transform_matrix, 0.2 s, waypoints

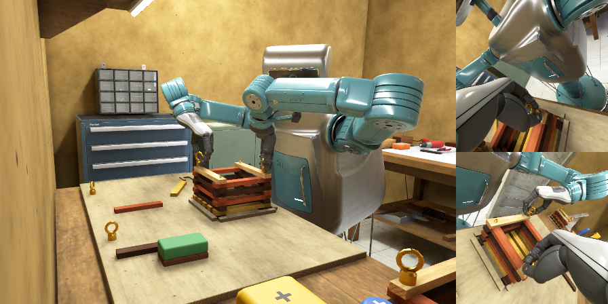R 502 7 143, 0 -1 -100, -29 96 -1, 5, tips 17 38 122, 21 54 123, 4 63 125. L 372 152 142, 0 -1 -100, 60 80 -1, 9, tips 17 -37 123, 21 -60 124, 4 -62 125. Base. Camera 878 891 338, -46 -87 -18, -89 46 1
right matrix: -0.956 -0.293 -0.001 0.502 -0.293 0.956 -0.011 0.007 0.004 -0.010 -1.000 0.143; gripper: 0.005; thumb: 0.017 0.038 0.122; index: 0.021 0.054 0.123; middle: 0.004 0.063 0.125
left matrix: -0.799 0.602 0.000 0.372 0.602 0.799 -0.007 0.152 -0.004 -0.006 -1.000 0.142; gripper: 0.009; thumb: 0.017 -0.037 0.123; index: 0.021 -0.060 0.124; middle: 0.004 -0.062 0.125
base: 0.000 0.000 0.000

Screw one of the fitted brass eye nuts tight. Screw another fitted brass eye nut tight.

right matrix: -0.998 0.061 -0.001 0.501 0.061 0.998 -0.002 0.009 0.001 -0.002 -1.000 0.143; gripper: 0.000; thumb: 0.016 0.041 0.122; index: 0.021 0.055 0.124; middle: 0.005 0.057 0.123
left matrix: -0.530 0.848 0.001 0.373 0.848 0.530 0.002 0.152 0.001 0.002 -1.000 0.142; gripper: 0.000; thumb: 0.016 -0.040 0.122; index: 0.021 -0.056 0.123; middle: 0.004 -0.058 0.124
